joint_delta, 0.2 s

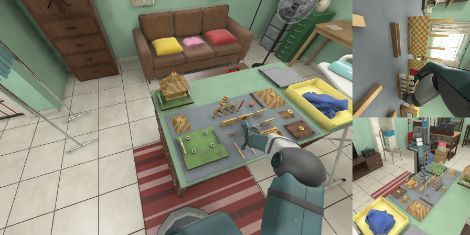R joints -48 64 82 -28 -61, 571 532 40, 77 6 -64, -4 100 4, 11, tips 15 28 124, 15 65 125, 6 43 74. Torso joints 655. Base. Head 72 54. Camera -37 242 803, 18 55 -81, 95 -32 0

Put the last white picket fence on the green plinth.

R500500500500500493t500505500i500496500m500500500 B500500500
